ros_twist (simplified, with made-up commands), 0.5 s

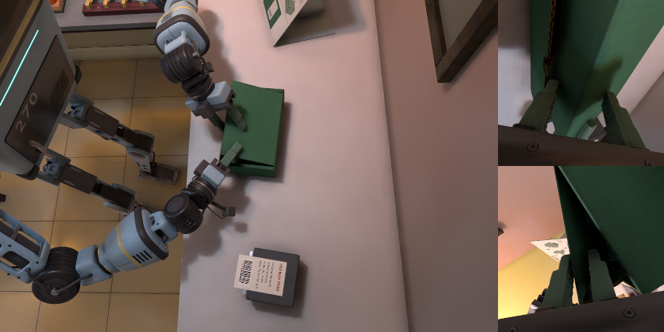R 538 33 106, 30 93 -22, -33 -12 -94, 18. L 512 92 108, 54 -25 -80, 84 15 52, 51. Base. Camera 736 -255 1005, -16 27 -95, 96 27 -9

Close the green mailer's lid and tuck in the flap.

right_twist: {linear: {x: -0.005, y: -0.093, z: 0.009}, angular: {x: 0.00, y: 0.02, z: 0.00}}
right_gripper: {position: 0.018}
left_twist: {linear: {x: 0.000, y: 0.000, z: 0.001}, angular: {x: 0.00, y: 0.01, z: 0.00}}
left_gripper: {position: 0.056}
cmd_vel: {linear: {x: 0.000, y: 0.000}, angular: {z: 0.000}}
